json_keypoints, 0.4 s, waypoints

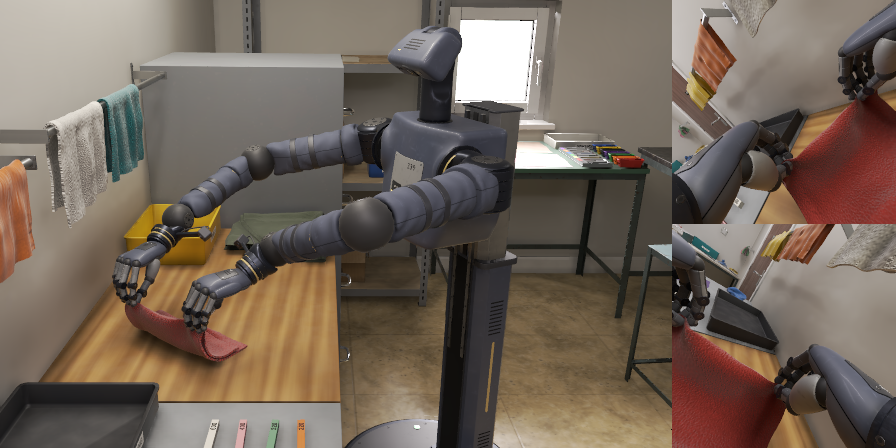R 728 -99 99, 31 31 -90, 73 52 44, 0, tips 18 44 122, 23 58 126, 4 54 125, -13 50 122, -27 52 109. L 633 58 98, 44 3 -90, -88 -20 -44, 0, tips 15 -44 122, 22 -58 125, 4 -57 125, -13 -52 121, -28 -55 110. Base. Camera 883 1256 731, -40 -85 -33, -91 42 1
{"right": {"points": [690.6, -135.7, 206.3, 721.0, -103.9, 94.2, 735.6, -93.5, 103.0], "thumb": [17.7, 44.5, 121.9], "index": [22.8, 57.9, 125.6], "middle": [3.9, 53.7, 124.7], "ring": [-12.6, 50.3, 121.7], "little": [-27.3, 52.3, 109.2]}, "left": {"points": [580.1, 54.5, 205.9, 624.0, 55.8, 93.8, 641.6, 59.9, 102.5], "thumb": [15.4, -44.2, 121.9], "index": [21.7, -58.5, 125.5], "middle": [4.3, -57.1, 124.6], "ring": [-12.9, -51.8, 121.2], "little": [-27.8, -54.6, 109.5]}, "base": [0.0, 0.0, 0.000]}

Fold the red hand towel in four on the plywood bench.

{"right": {"points": [648.0, -159.1, 255.9, 678.8, -127.7, 143.9, 693.6, -117.5, 152.6], "thumb": [18.4, 66.6, 110.7], "index": [20.2, 40.6, 118.5], "middle": [4.7, 47.6, 121.3], "little": [-27.3, 52.2, 109.2]}, "left": {"points": [538.9, 31.3, 254.4, 583.6, 30.8, 142.6, 601.6, 34.4, 151.6], "thumb": [19.0, -67.4, 110.2], "index": [20.0, -41.0, 118.2], "middle": [4.6, -49.9, 121.2], "ring": [-12.9, -51.7, 121.2]}}
